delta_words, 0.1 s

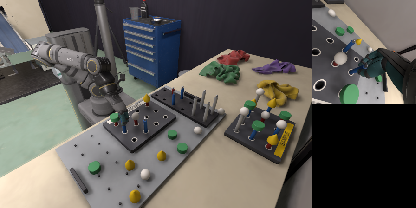R -131 423 444, 0 100 0, 57 0 -82, 7, tips 13 29 105, 20 48 106, 5 49 105. Base. Camera 514, -1 61 79, 100 1 0

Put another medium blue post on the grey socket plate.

R down 11 away 1 close 7t499506498i499496498m500498499
